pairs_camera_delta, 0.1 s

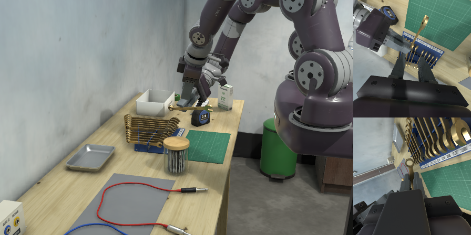R 20 -39 1357, -58 69 -43, 34 69 64, 12. L 31 -84 1281, -19 68 70, -13 69 -71, 34. Base. Camera 540, 1 -94 -34

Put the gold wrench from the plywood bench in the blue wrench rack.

R: position x=-8 y=-4 z=-6 rotation rx=-3.1 ry=-6.3 rz=+2.7 grip=-10 | L: position x=-1 y=+5 z=+6 rotation rx=-0.6 ry=+4.1 rz=+3.9 grip=-2 | base forward=+0 left=+0 turn_left=+0.0
